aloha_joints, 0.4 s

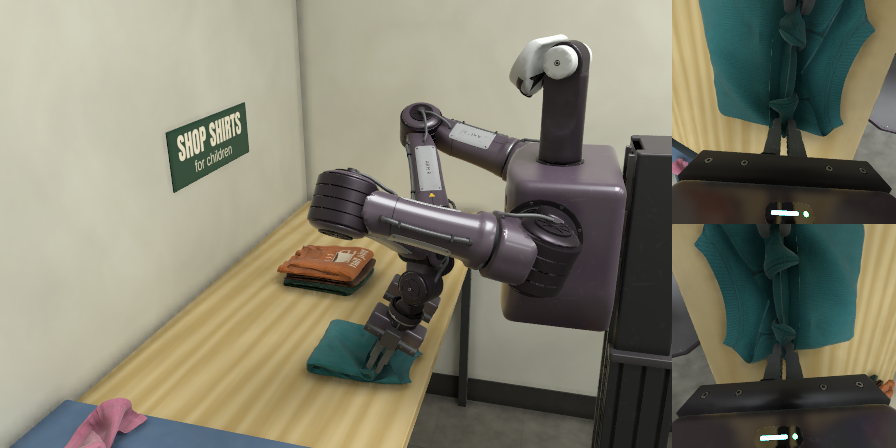R joints 108 15 -121 131 -69 -28 113, 372 -66 820, 44 0 -90, 90 1 44, 5. L joints 109 16 -122 132 -68 -28 113, 373 73 821, 44 0 -90, -90 0 -44, 7. Torso joints 651. Base. Camera 61 1153 1539, 31 -88 -35, -95 -32 -4
[1.899, 0.279, -2.137, 2.308, -1.181, -0.488, 1.969, 0.07, 1.881, 0.254, -2.118, 2.295, -1.204, -0.490, 1.979, 0.04, 0.651, 0.000, 0.000, 0.000]

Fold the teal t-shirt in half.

[1.899, 0.300, -2.127, 2.288, -1.167, -0.435, 1.923, 0.04, 1.892, 0.284, -2.118, 2.281, -1.167, -0.438, 1.922, 0.18, 0.651, 0.000, 0.000, 0.000]
